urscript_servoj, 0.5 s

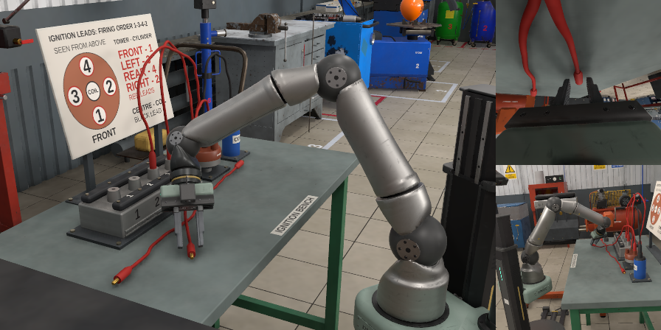R joints 64 27 29 97 27 74 61, 472 -208 846, 20 61 -76, -95 31 0, 31. Torso joints 293. Base. Camera 832 754 1397, -43 -83 -35, -89 46 0
servoj([1.1109, 0.4691, 0.5021, 1.6971, 0.4654, 1.2949, 1.0695])
rq_move(183)
set_torso([0.293])
set_base([0.000, 0.000, 0.0000])

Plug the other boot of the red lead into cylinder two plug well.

servoj([1.1081, 0.4783, 0.4981, 1.7090, 0.4642, 1.2755, 1.0584])
set_base([0.000, 0.000, 0.0001])
